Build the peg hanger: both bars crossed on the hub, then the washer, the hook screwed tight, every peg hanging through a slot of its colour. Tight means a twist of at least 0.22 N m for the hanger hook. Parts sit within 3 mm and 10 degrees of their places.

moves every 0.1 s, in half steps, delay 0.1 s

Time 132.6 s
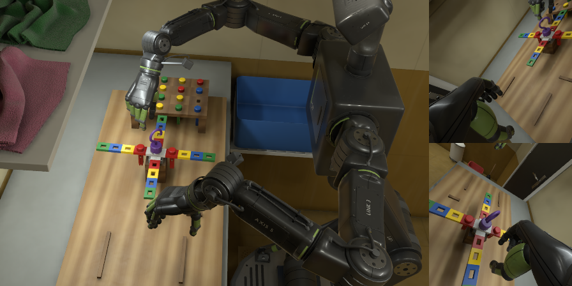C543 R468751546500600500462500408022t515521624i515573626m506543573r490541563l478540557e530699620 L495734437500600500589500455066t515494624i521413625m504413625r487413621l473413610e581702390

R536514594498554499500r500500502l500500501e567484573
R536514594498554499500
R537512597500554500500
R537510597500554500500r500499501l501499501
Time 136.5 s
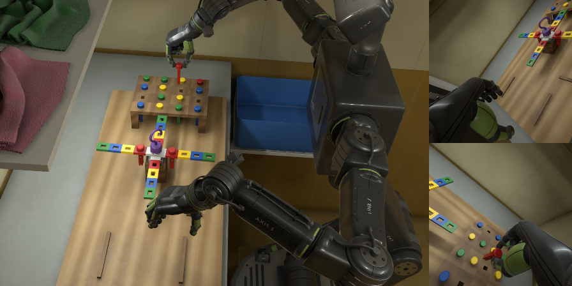C543 R486734593500600500400500502009t515528624i516561626m506544568r491540560l479539555e565692650 L495734437500600500589500455066t515494624i521413625m504413625r487413621l473413610e581701390

R487506391e419472444
R486506393499502502500e420476435
R487506394
R487508394
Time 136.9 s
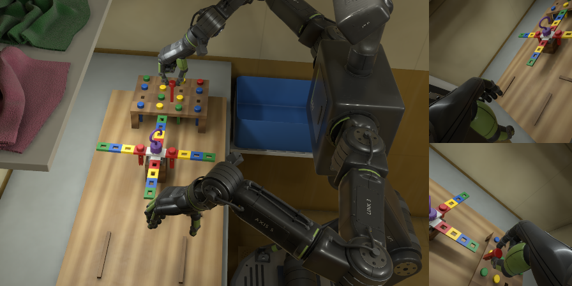C543 R483736569500600500400500503009t515528624i516561626m506544566r491541559l479540554e548686637 L495734437500600500589500455066t515494624i521413625m504413625r487413621l473413610e581701390

R486506393
R487504394e436490410
R486508400e446488409
R484514415499502502500
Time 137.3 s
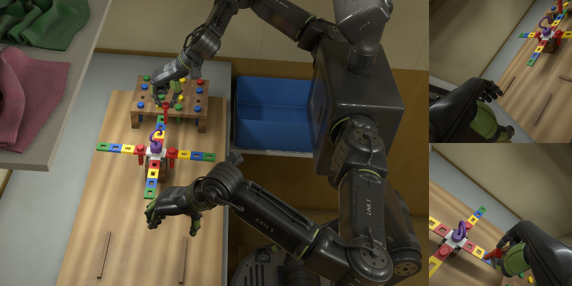C543 R480738545501600500400501503009t515528624i516561626m506544566r491541559l479540554e532684619 L495734437500600500589500455066t515494624i521413625m504413625r487413621l473413610e581701390

R486522448
R489526480t501506498r499501499l500501499
R494516499
R500504504
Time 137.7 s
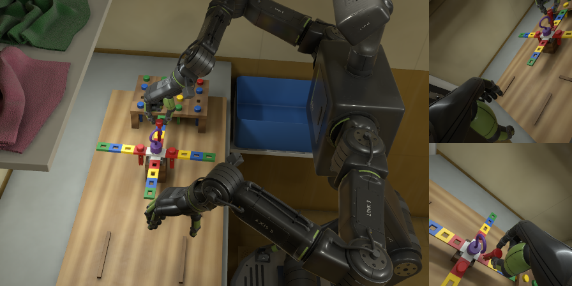C543 R476743535500600500400500504009t515529624i516561626m506544566r490541559l479541553e526685607 L495734437500600500589500455066t515494624i521413625m504413625r487413621l473413610e581701390

hold
hold
hold
R501502503
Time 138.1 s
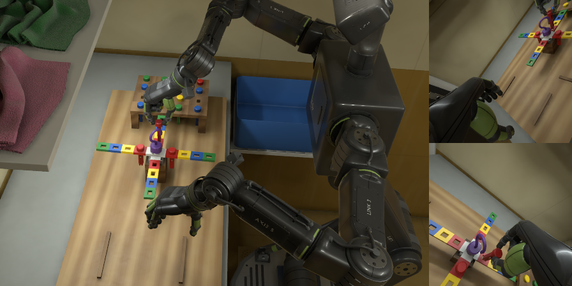C543 R476743535500600500400500504009t515529624i516561626m506544566r490541559l479541553e526686607 L495734437500600500589500455066t515494624i521413625m504413625r487413621l473413610e581701390

R500506504
R499508506
R499508506
R500508504
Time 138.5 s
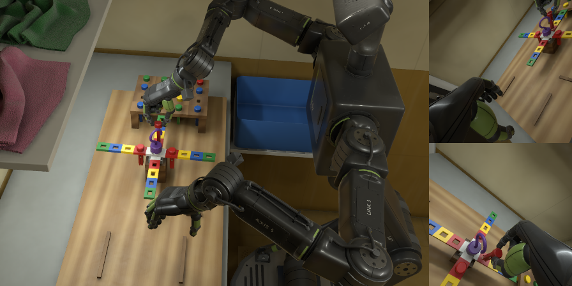C543 R475745535500600500400500504009t515529624i516561626m506544566r490541559l479541553e525687607 L495734437500600500589500455066t515494624i521413625m504413625r487413621l473413610e581701390

R501506503
R503506502
R503506502
R503504502
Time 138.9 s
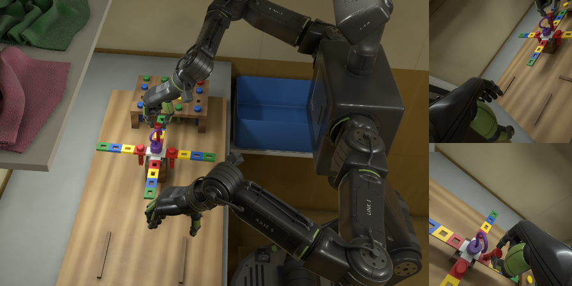C543 R475747536500600500400500504009t515529624i516561626m506544566r490541559l479541553e525688607 L495734437500600500589500455066t515494624i521413625m504413625r487413621l473413610e581701390

hold
hold
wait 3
Rt502505499
R502498504
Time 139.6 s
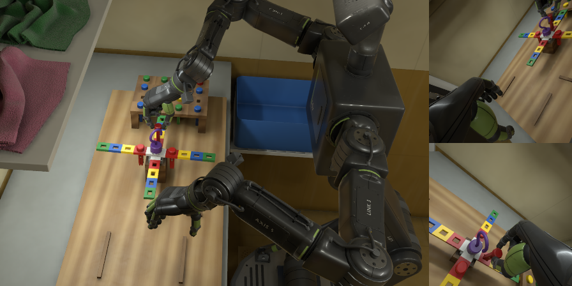C543 R476747536500600500400500504009t516529624i516561626m506544566r490541559l479541553e525688607 L495734437500600500589500455066t515494624i521413625m504413625r487413621l473413610e581701390

hold
hold
hold
R503512502
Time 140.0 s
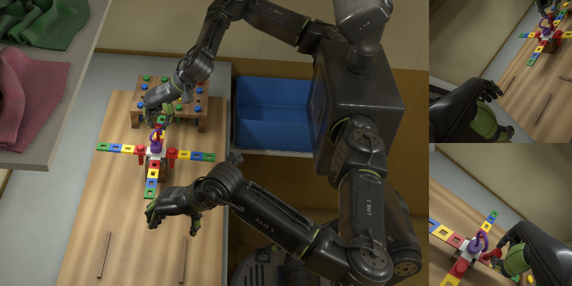C543 R476747536500600500400500504009t517529624i516561626m506544566r490541559l479541553e525688608 L495734437500600500589500455066t515494624i521413625m504413625r487413621l473413610e581701390

R503526502
R503542499
R503550499e494520494
R503544502
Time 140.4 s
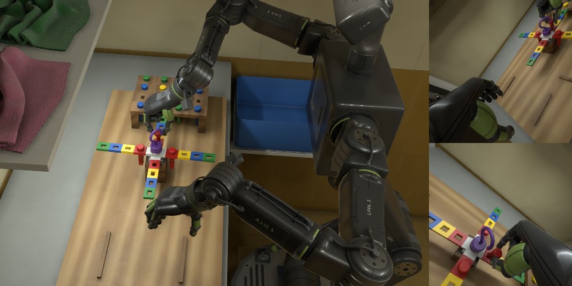C543 R476754536500600500400500504009t517529624i516561626m506544566r490541559l479541553e524691607 L495734437500600500589500455066t515494624i521413625m504413625r487413621l473413610e581701390

R503528502
R503512502
R503502502
Rt499505499
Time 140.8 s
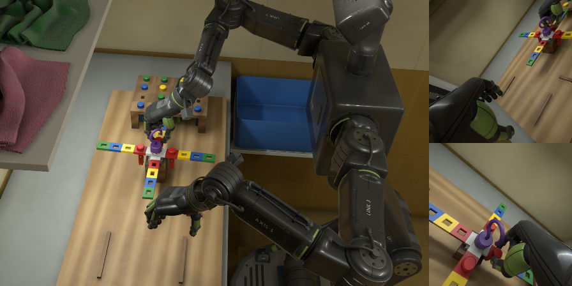C543 R476760536500600500400500504009t517529624i516561626m506544566r490541559l479541553e524694607 L495734437500600500589500455066t515494624i521413625m504413625r487413621l473413610e581702390

hold
R502498501t500504500i500496499
Rt501501500i500499500
R502496501t501499500i500501500
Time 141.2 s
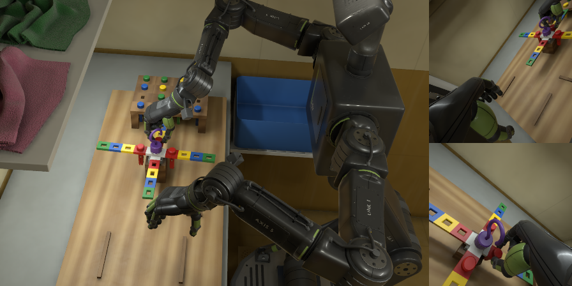C543 R476760536500600500400500504009t516528624i516561626m506544566r490541559l479541553e524694607 L495734437500600500589500455066t515494624i521413625m504413625r487413621l473413610e581702390

R502494501t501497500i500503500
R502490504t501495500i500505500
R505480507t500492500i500511500m500499503r500500502l500500502
R509468517t499496500i500509500m500498504l500500503
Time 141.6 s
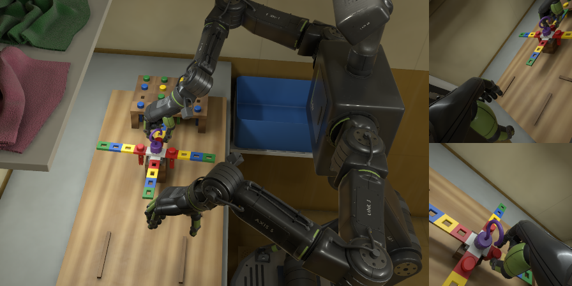C543 R476759536500600500400500504015t517525624i516565626m506544566r490541559l479541553e524694607 L495734437500600500589500455066t515494624i521413625m504413625r487413621l473413610e581702390

R519470543507500500500t498498500i499505500m500498504l501498505
R531478571514500499500m500501505r500500502l501498503
R539490589519498499500r500500502l501499503e532480553
R543502598522498499500r500500502l500500502e537480556
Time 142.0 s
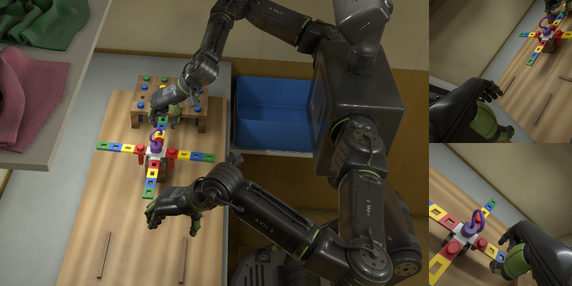C543 R480754547500600507400500504021t515521624i515573626m506543572r490541562l479539558e527690613 L495734437500600500589500455066t515494624i521413625m504413625r487413621l473413610e581702390

R543508601524500498500r500500502
R543508601524500498500r500500502
R541506602523498500500m500500501r500500502
R540506604523500500500i500500499e550498557
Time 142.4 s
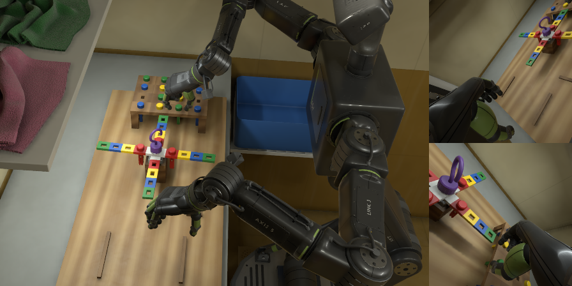C543 R490755572500597526400500503022t515521624i515573626m506544574r490541564l479539559e539688630 L495734437500600500589500455066t515494624i521413625m504413625r487413621l473413610e581702390

R540508604524500498500r500499501e552500553
R538506603523500500500r500499501e558504552
R538508603523498500500e564510553
R536508602523498500500e568516550
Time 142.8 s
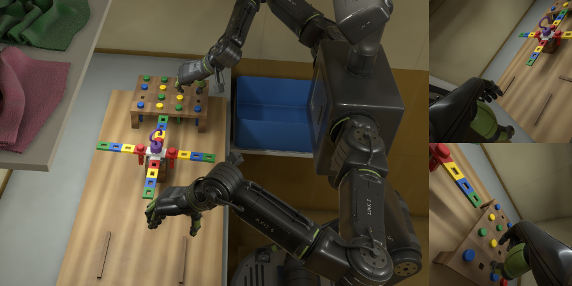C543 R497757592501591540400500502022t515521624i515573625m506544574r490540566l479539559e548688639 L495734437500600500589500455066t515494624i521413625m504413625r487413621l473413610e581702390

R531516594522500499500e561530542
R526524584520500498500e557540537
R516526560516500500500
R507526536512500500500
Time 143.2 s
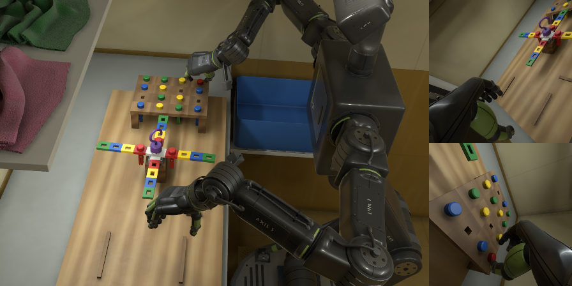C543 R504762614501584555400500502022t515521624i515573625m506544574r490540566l479539559e564696650 L495734437500600500589500455066t515494624i521413625m504413625r487413621l473413610e581702390

R503514515
hold
hold
hold
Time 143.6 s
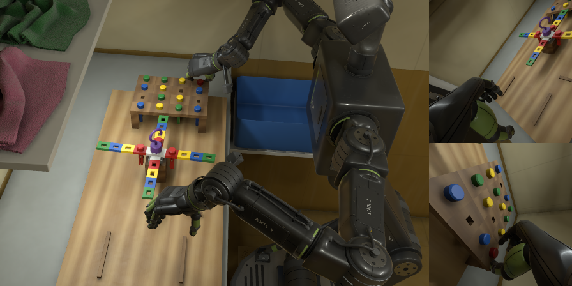C543 R504764616502582557400501502022t515521624i515573625m506544574r490540566l479539559e564697650 L495734437500600500589500455066t515494624i521413625m504413625r487413621l473413610e581702390

R502498501
hold
hold
R500500500
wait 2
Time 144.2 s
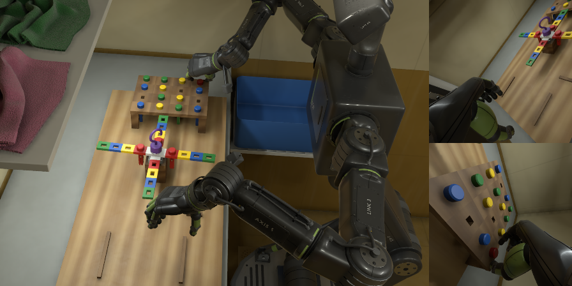C543 R504764616502582557400501502022t515521624i515573625m506544574r490540566l479539559e564697650 L495734437500600500589500455066t515494624i521413625m504413625r487413621l473413610e581702390

hold
R503502499t500505500i500496500
R503508499
Rt500505500
Rt500504500i500496500
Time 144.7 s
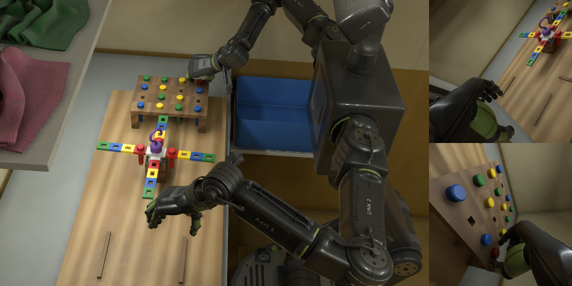C543 R504765615502582557400501502016t515525624i515570625m506544574r490540566l479539559e564697650 L495734437500600500589500455066t515494624i521413625m504413625r487413621l473413610e581702390

Rt500504500
Rt500504500i500496500
Rt500505500i500496500
R502496501t500499500i500496500
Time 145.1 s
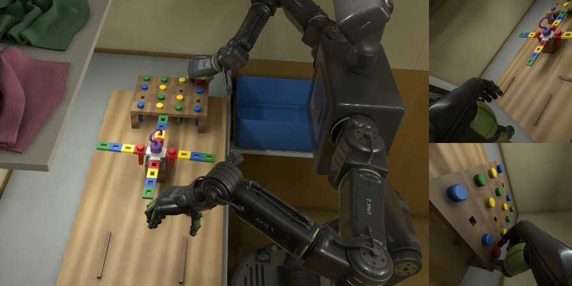C543 R504765615502582557400501502011t515528625i515566625m506544574r490540566l479539559e564697650 L495734437500600500589500455066t515494624i521413625m504413625r487413621l473413610e581702390

R502484501i500496500
R501466503i500496500
R501440503i500495500
R502418501502500501500t500503500i500499500
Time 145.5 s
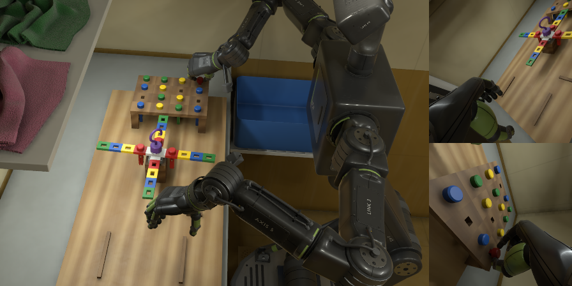C543 R503762615502582557400501502011t515527625i515562625m506544574r490540566l479539559e565696650 L495734437500600500589500455066t515494624i521413625m504413625r487413621l473413610e581702390

R501406498t501508498i501496498m500500499r500500499
R500402493t501513497i501492497m500500497r500500497l500500497
R497404485t501511497l501500497
R493406473m500500497r500500497
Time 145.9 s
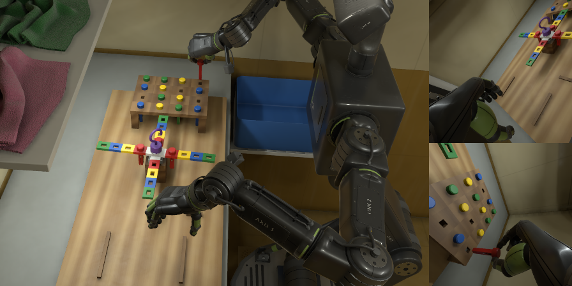C543 R503743615501582557400500501009t515529624i516562625m507544573r490540565l479539559e568692651 L495734437500600500589500455066t515494624i521413625m504413625r487413621l473413610e581702390

R486414455i502491497m500500497r500500497l501501498e461444468
R483424437i502490497m500500497l501500498
R480440422m500500497r500500497l500500498
R477454411500502500500m500500497r500500497l500500498
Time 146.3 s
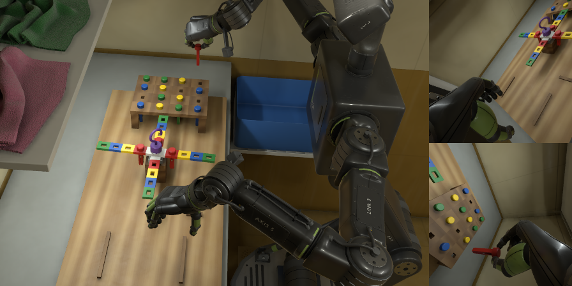C543 R500723603501582557400500501008t515529624i516561625m507544569r490540561l479540555e557678641 L495734437500600500589500455066t515494624i521413625m504413625r487413621l473413610e581701390

R477470404t501510498i501490497m500500497l500500498
R474482400m500500497r500501498l500501498e430456414
R474490400t501511497i501489497m500500497r500501498l500501498e443446403
R474492400m500500497e451454400
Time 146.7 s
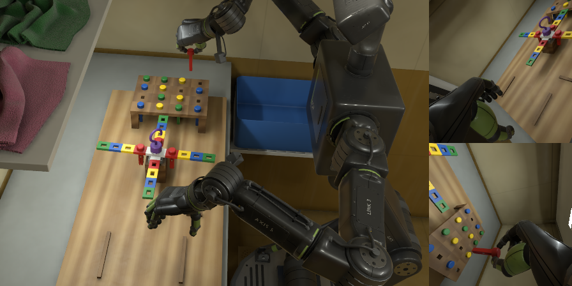C543 R494717581502582557400501502008t515529624i516561625m507544566r490540558l479540553e542667622 L495734437500600500589500455066t515494624i521413625m504413625r487413621l473413610e581701390

R475494398m500501498r500501499l500501499e458462397
R475496398499500502500i502488496l500501499e464468394
R477500399t501511497r499501499e466482395
R477502399t501512497r499501499e466498398
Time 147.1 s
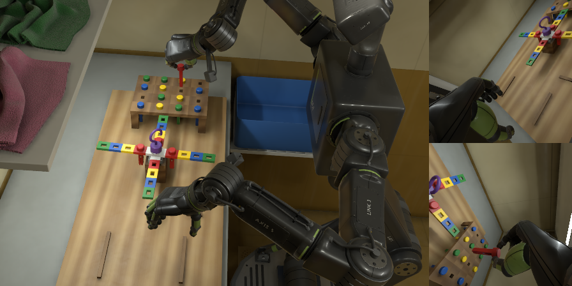C543 R488716558502582557400501502009t515529624i515561625m507545563r490541557l478542551e534661599 L495734436500600500589500455066t515494624i521413625m504413625r487413621l473413610e581701390

R477506399r499502499e469510397
R477508399e476516397
R477510399e479524396
R479512400501500503500e476548401
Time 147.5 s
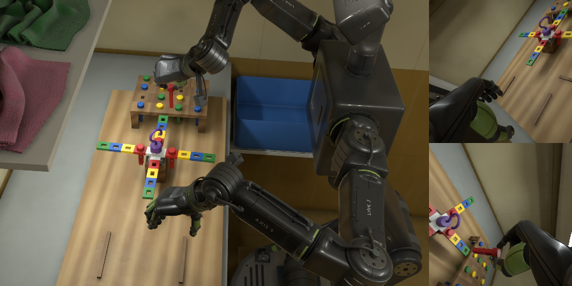C543 R484718538502582557400501502009t515529624i516561625m507545563r490543556l478542551e530662582 L495734437500600500589500455066t515494624i521413625m504413625r487413621l473413610e581702390

R480520403e473570406
R480532410e479580412
R483546430e490570425
R486560448e493574443
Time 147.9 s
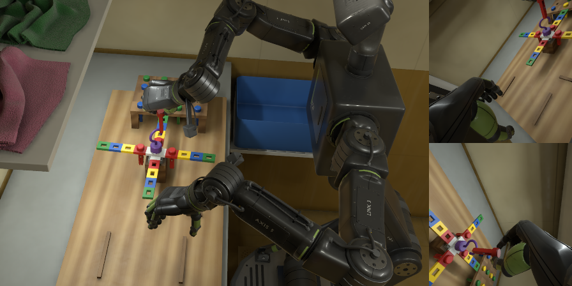C543 R479722516502582558400501503009t515529624i516561625m507545563r489543556l478542551e525676561 L495734436500600500589500455066t515494624i521413625m504413625r487413621l473413610e581701390

R491568472
R494570490
R496556502e492552498
R500538507
